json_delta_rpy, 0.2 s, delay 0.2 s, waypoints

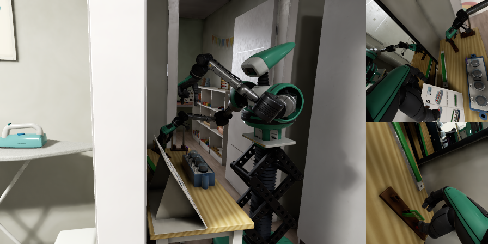R 526 -377 96, 16 -39 -91, 92 38 0, 30, tips 15 25 125, 24 69 125, 7 69 125, -10 40 66, -21 39 60. L 505 147 424, 0 0 -100, -50 87 0, 48, tips 15 -4 124, 15 -90 125, 6 -44 74, -10 -41 66, -22 -40 60. Base. Camera 826 1310 549, -24 -95 -18, -97 24 3

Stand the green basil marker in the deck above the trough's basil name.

{"right": {"position": {"x": -1.6, "y": -0.2, "z": -24.4}, "rotation": {"roll": 0.2, "pitch": 0.1, "yaw": 0.0}, "grip": 0.13, "thumb": {"thumb_x": 0.1, "thumb_y": 9.2, "thumb_z": 0.0}, "index": {"index_x": 0.0, "index_y": -8.9, "index_z": 0.0}, "middle": {"middle_x": 0.0, "middle_y": -9.6, "middle_z": 0.0}, "ring": {"ring_x": 0.0, "ring_y": -0.1, "ring_z": -0.4}, "little": {"little_x": 0.2, "little_y": -0.1, "little_z": 0.0}}, "left": {"position": {"x": 0.2, "y": -0.1, "z": -0.2}, "rotation": {"roll": -0.2, "pitch": 0.0, "yaw": -0.2}, "thumb": {"thumb_x": 0.1, "thumb_y": -0.3, "thumb_z": 0.0}, "index": {"index_x": 0.0, "index_y": -0.2, "index_z": 0.0}, "middle": {"middle_x": 0.0, "middle_y": 0.1, "middle_z": -0.8}, "ring": {"ring_x": 0.0, "ring_y": 0.0, "ring_z": -0.3}, "little": {"little_x": 0.2, "little_y": 0.0, "little_z": 0.1}}, "base": {"forward": -0.1, "left": 0.3, "turn_left": 0.0}}
